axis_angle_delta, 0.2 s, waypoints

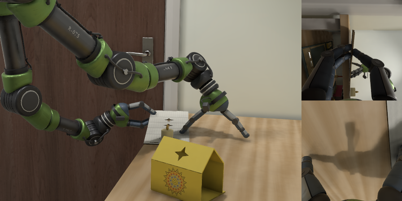R 701 43 2, 5 -3 -100, -79 62 -6, 126, tips 0 -102 128, 12 104 127, -12 105 127. L 581 335 8, 97 -25 1, -3 -8 100, 0, tips 0 8 144, 12 -6 146, -12 -6 146. Base. Camera 50 -1377 465, 29 93 -22, 96 -29 2

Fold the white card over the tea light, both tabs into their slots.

right position: -0.1 0.0 -0.7; rotation: -0.67 -0.71 -0.21 1.8; thumb: 0.0 -0.1 -0.1; index: 0.0 -0.1 0.1; middle: 0.0 -0.4 0.3
left position: -0.2 -0.6 2.5; rotation: 0.94 -0.35 0.00 18.0; thumb: 0.0 -2.7 -1.7; index: 0.0 2.2 -1.2; middle: 0.0 2.1 -1.1
base: 0.0 0.0 0.0
